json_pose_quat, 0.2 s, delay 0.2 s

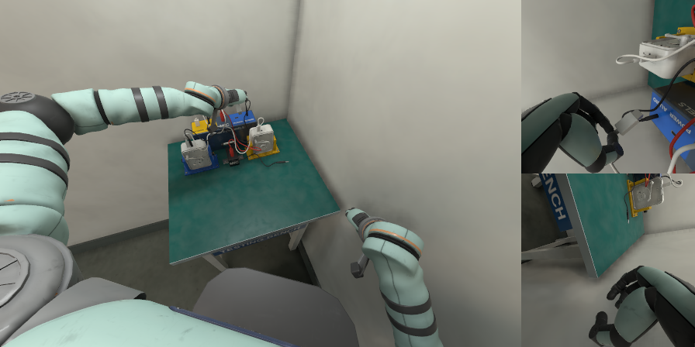R 357 -196 869, 18 -49 -85, 83 54 -14, 12, tips 15 22 90, 15 57 92, 5 37 62. L 659 244 1005, 72 34 -61, -50 86 -11, 0, tips 16 -30 91, 16 -43 92, 5 -37 53. Base. Head 14 49. Camera 121 19 1380, 56 16 -81, 24 -97 -2
{"right": {"position": [0.357, -0.196, 0.869], "rotation": [0.198, 0.444, 0.855, -0.183], "gripper": 0.012, "thumb": [0.015, 0.022, 0.090], "index": [0.015, 0.057, 0.092], "middle": [0.005, 0.037, 0.062]}, "left": {"position": [0.659, 0.244, 1.005], "rotation": [0.439, -0.258, 0.858, 0.068], "gripper": 0.000, "thumb": [0.016, -0.030, 0.091], "index": [0.016, -0.043, 0.092], "middle": [0.005, -0.037, 0.053]}, "base": [0.000, 0.000, 0.000], "head": [0.239, 0.850]}

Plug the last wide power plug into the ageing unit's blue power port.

{"right": {"rotation": [0.199, 0.444, 0.854, -0.183], "index": [0.015, 0.056, 0.092], "middle": [0.005, 0.037, 0.063]}, "left": {"position": [0.693, 0.265, 0.979], "rotation": [0.496, -0.198, 0.839, 0.106], "thumb": [0.017, -0.049, 0.079], "index": [0.020, -0.026, 0.078]}}
